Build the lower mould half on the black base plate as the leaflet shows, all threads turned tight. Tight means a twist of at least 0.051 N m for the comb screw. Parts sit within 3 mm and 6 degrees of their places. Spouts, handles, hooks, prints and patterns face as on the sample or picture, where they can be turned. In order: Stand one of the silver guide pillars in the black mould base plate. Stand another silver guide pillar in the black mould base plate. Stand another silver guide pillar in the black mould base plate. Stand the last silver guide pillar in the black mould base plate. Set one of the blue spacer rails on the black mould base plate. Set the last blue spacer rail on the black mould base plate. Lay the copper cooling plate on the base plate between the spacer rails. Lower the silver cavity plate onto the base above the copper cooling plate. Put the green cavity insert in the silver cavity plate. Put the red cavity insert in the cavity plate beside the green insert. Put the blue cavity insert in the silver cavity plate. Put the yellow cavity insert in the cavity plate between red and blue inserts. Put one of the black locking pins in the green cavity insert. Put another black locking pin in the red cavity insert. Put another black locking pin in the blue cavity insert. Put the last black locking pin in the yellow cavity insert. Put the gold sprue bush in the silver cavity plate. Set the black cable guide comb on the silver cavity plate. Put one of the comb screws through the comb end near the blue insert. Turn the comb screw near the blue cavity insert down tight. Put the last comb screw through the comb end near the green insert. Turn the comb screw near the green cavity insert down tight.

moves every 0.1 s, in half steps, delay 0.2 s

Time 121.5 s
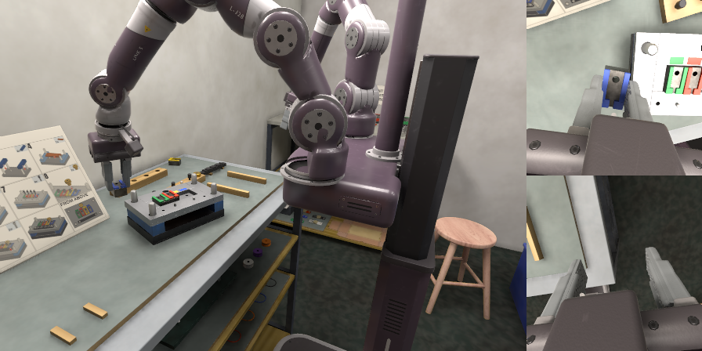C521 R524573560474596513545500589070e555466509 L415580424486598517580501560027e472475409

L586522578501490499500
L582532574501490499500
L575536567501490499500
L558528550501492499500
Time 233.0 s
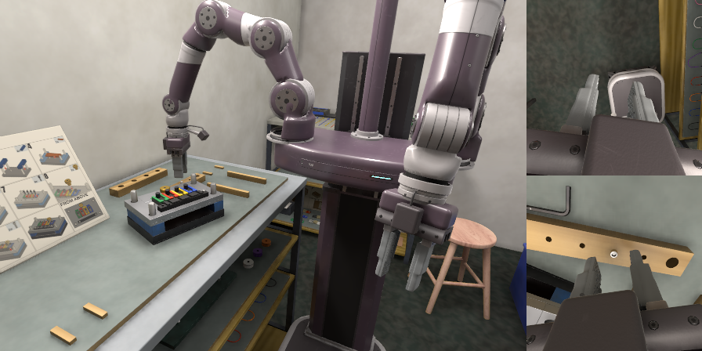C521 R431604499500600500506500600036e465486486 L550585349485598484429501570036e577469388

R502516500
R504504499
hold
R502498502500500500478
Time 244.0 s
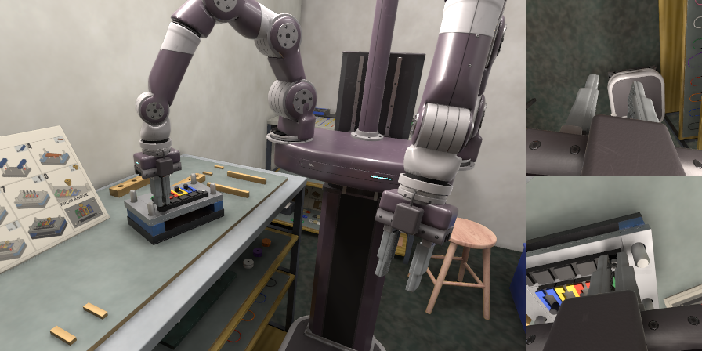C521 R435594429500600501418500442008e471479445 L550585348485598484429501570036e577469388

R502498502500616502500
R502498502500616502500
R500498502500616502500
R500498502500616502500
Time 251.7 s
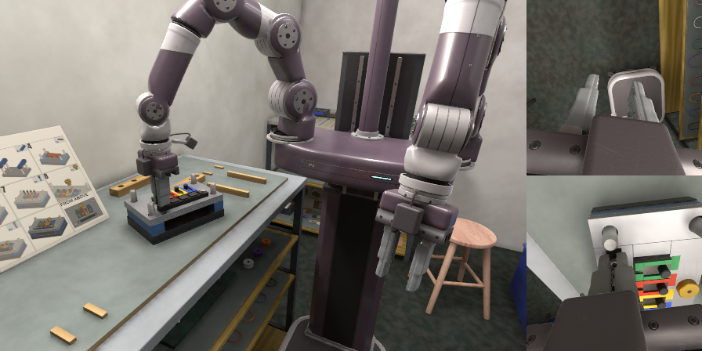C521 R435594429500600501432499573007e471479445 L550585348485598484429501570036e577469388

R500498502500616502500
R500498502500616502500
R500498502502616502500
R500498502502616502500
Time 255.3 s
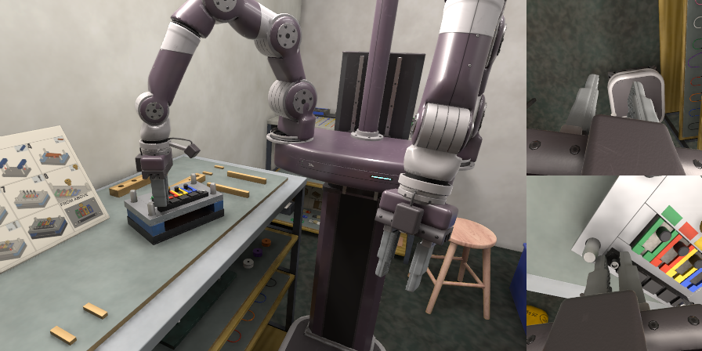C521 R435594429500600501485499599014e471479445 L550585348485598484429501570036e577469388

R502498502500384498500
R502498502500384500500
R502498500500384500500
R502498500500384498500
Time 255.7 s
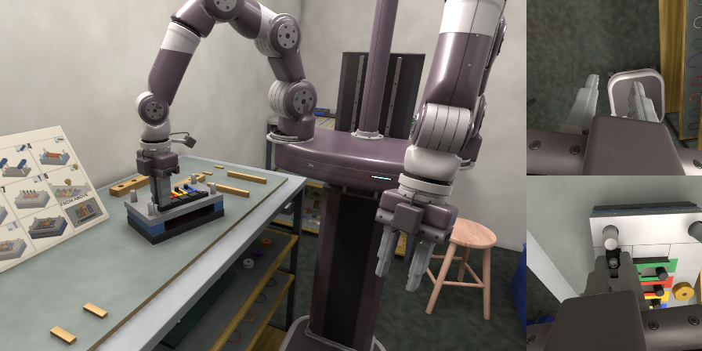C521 R435594429500600501414499551014e471479445 L550585348485598484429501570036e577469388

R502498502500384498500
R502498502500384500500
R502498502498384500500
R502498502498384498500
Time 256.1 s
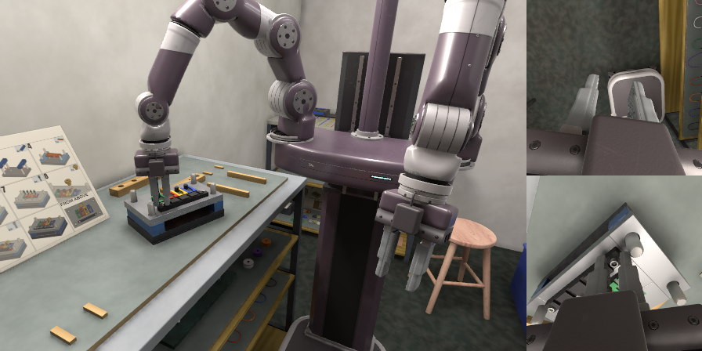C521 R435594429500600501406500466014e471479445 L550585348485598484429501570036e577469388

R502498502500384498500
R502498500500384500500
R502498500500394500500
R502498502500414500500
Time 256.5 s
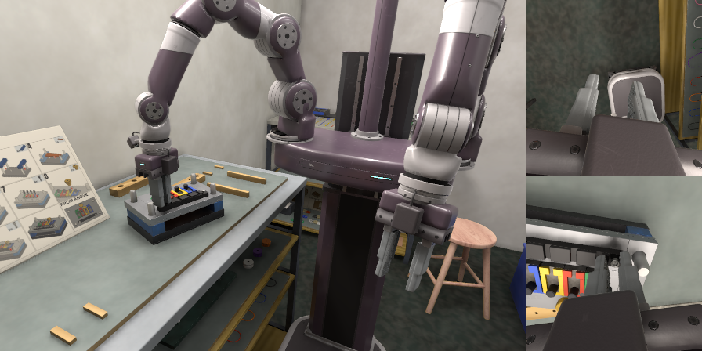C521 R435594429500600501467501406014e471479445 L550585349485598484429501570036e577469388

R502498502500442500486
R502498502498474500500
hold
R502498502500500500500
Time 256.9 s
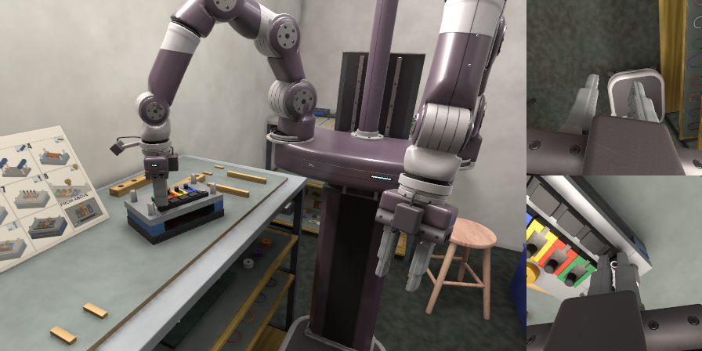C521 R435594429499600501522501403008e471479444 L550585348485598484429501570036e577469388

R502498502500516500500
R502498502500544500500
R502498502500574500500
R502498502500598502500
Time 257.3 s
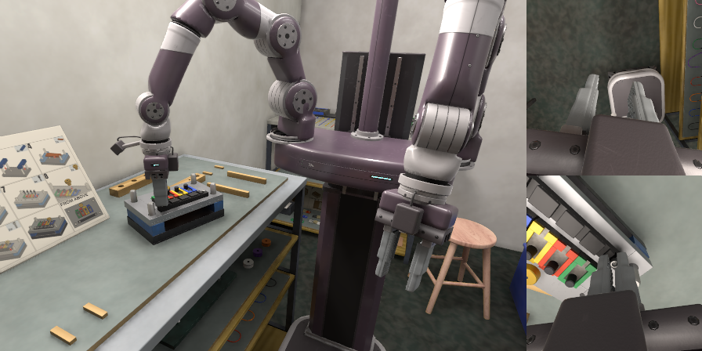C521 R435594429500600501514501401008e471479445 L550585348485598484429501570036e577469388

R502498502502612502500
R502498502502616500500
R502498502500616500500
R502498502500616502500
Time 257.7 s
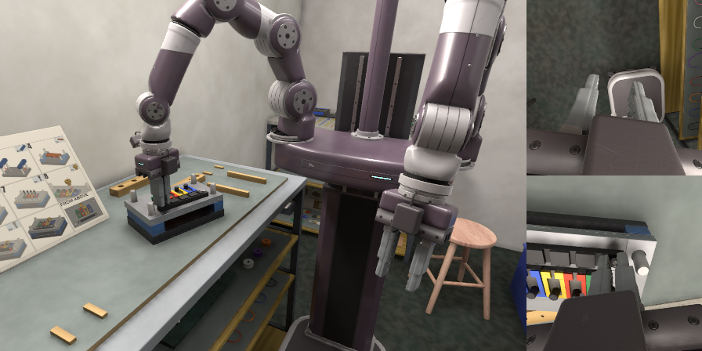C521 R435594429499600501442500419008e471479445 L550585348485598484429501570036e577469388

R502498502502616502500
R500498500500616502500
R500498500500616502500
R500498500500616502500
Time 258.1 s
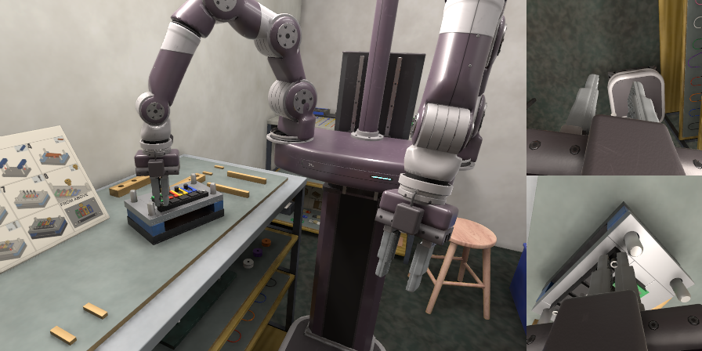C521 R435594429500600501400500494008e471479445 L550585348485598484429501570036e577469388

R500498500500616502500
R500498500498616502500
R500498502500616502500
R500498502500616502500
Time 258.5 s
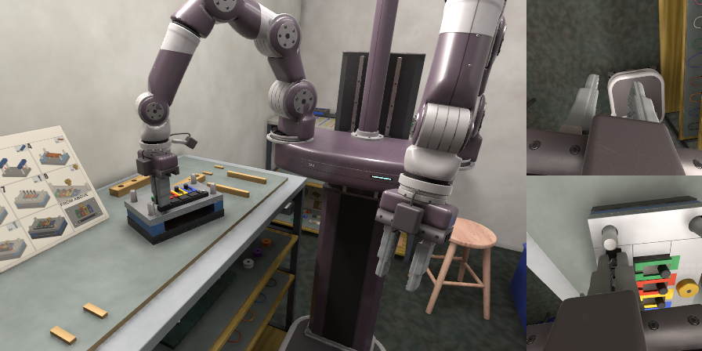C521 R435594429500600501432499573008e471479445 L550585349485598484429501570036e577469388

R500498502500616502500
R500498502500616502500
R500498502502616502500
R500498502502618502500
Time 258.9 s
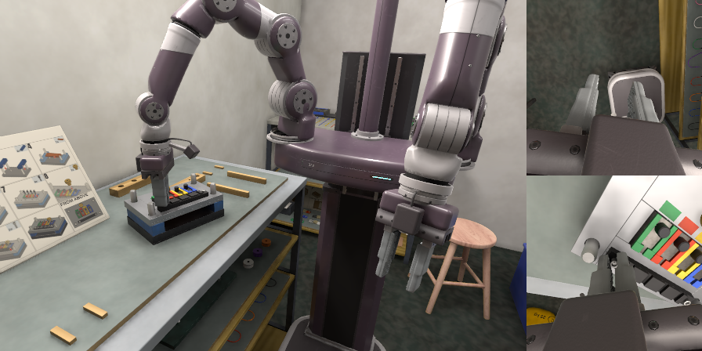C521 R435594429500600501513499599008e471479445 L550585348485598484429501570036e577469388

R500498502500616502500
R500498502500616502500
R500498502500616502500
R500498502500616502500
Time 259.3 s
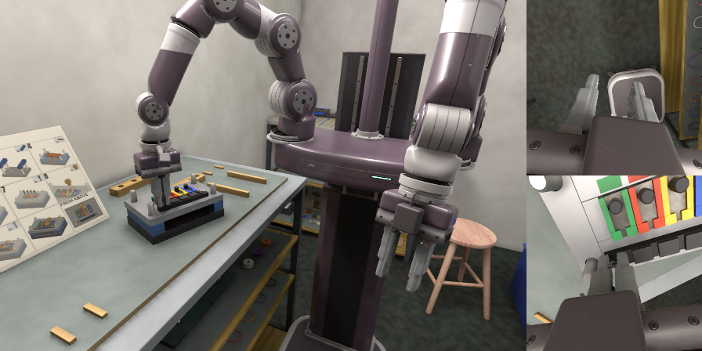C521 R435594429500600501585499553008e471479445 L550585348485598484429501570036e577469388

R500498502501618504500
R500498502501618504500
R500498502500606502500
R500498502500586500500
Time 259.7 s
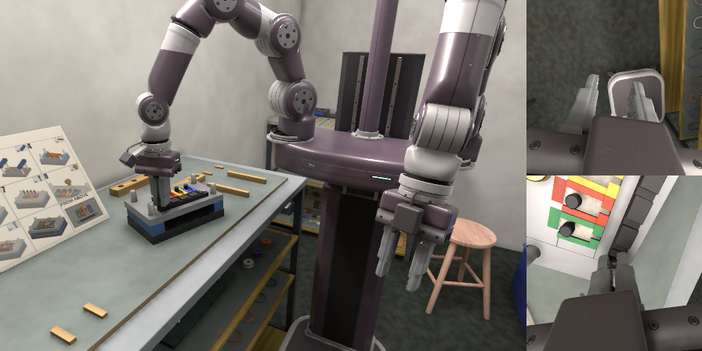C521 R435594429500600501594501467008e471479445 L550585348485598484429501570036e577469388

R500498502500558502500
R500498502500526502500
hold
hold
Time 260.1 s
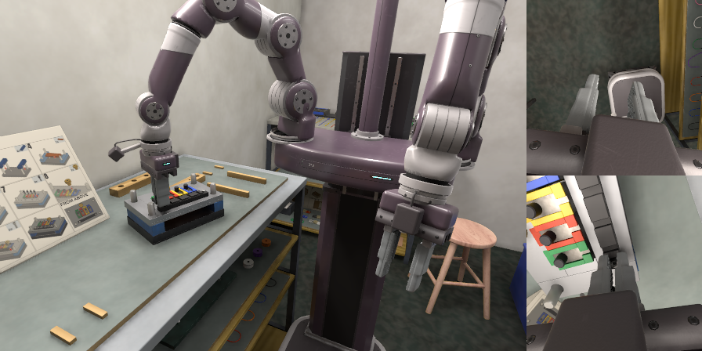C521 R435594429500600501563501422008e471479445 L550585348485598484429501570036e577469388

R502498502500498500510
R502498502500500500506
hold
R502498502
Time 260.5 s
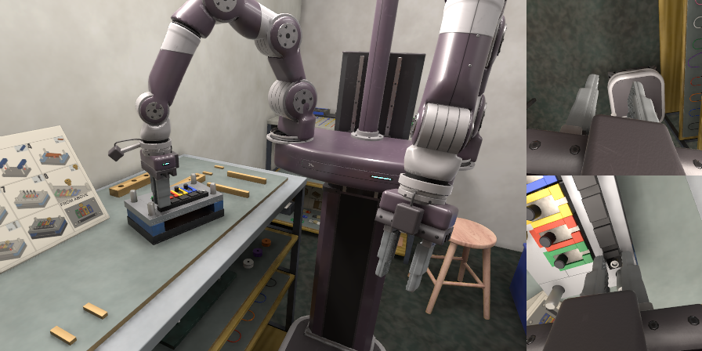C521 R435594429500600501562500422018e471479445 L550585348485598484429501570036e577469388

R502498502500494500500
R502496502500470500500
R502496502500444500500
R502498502500418500500
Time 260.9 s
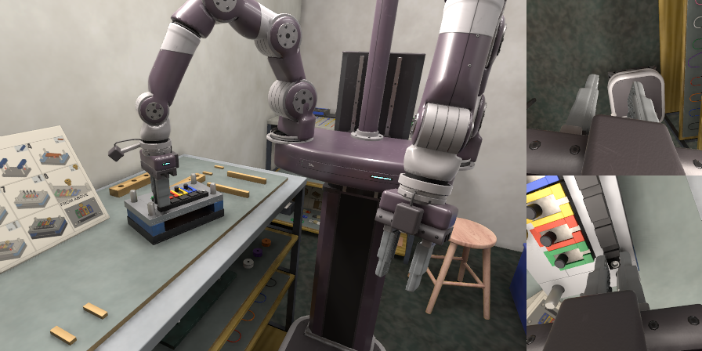C521 R435594429500600501566501425014e471479445 L550585348485598484429501570036e577469388

R502498500500398500500
R502498500500390500500
R502498502500388498500
R502498502500388498500
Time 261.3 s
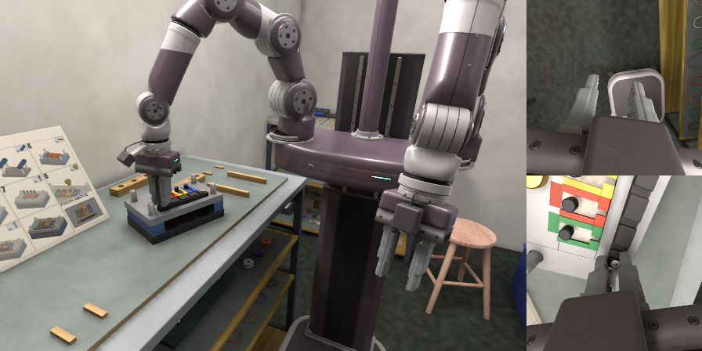C521 R435594429499600501598501481014e471479445 L550585349485598484429501570036e577469388

R502498502500388498500
R502498502500388498500
R502498502498390498500
R502498500498390500500
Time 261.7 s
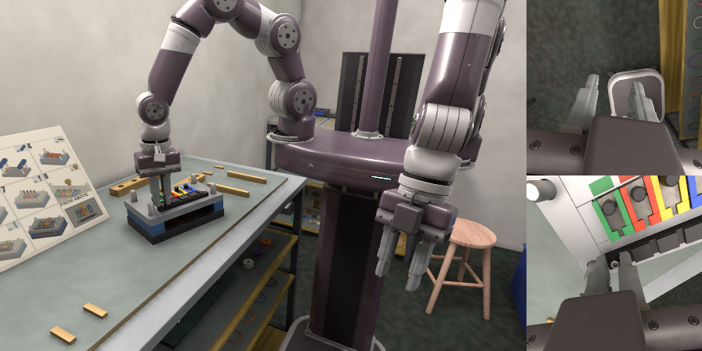C521 R435594429500600501579499561014e471479445 L550585349485598484429501570036e577469388

R502496500500388500500
R502496502500388498500
R502498502500388498500
R502498502500390500500
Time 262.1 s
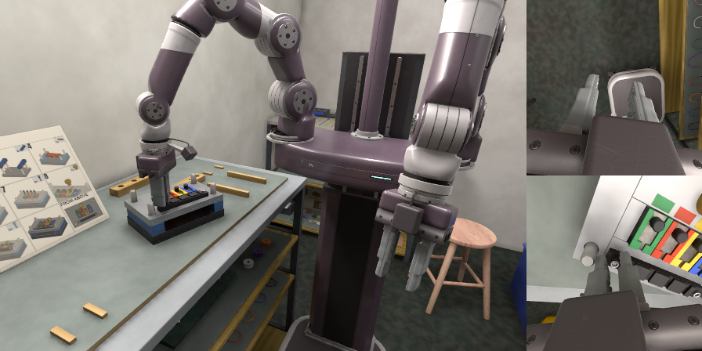C521 R435594429500600501506499600014e471479445 L550585349485598484429501570036e577469388

R502498502500390500500
R502498502500388498500
R502498502500388498500
R502498500500388500500
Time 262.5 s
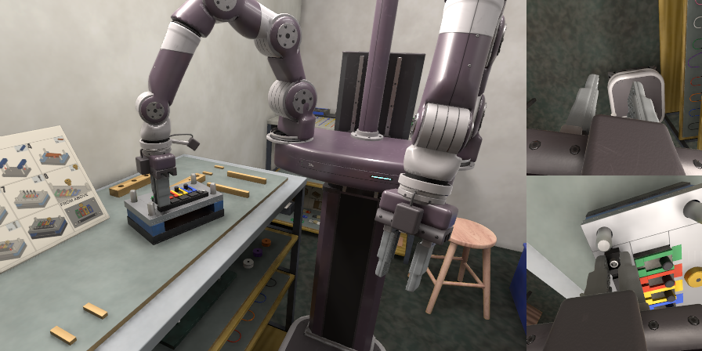C521 R435594429500600501429499571014e471479445 L550585348485598484429501570036e577469388

R502498500500388500500
R502498502500390498500
R502498502500390498500
R502498502498388500500
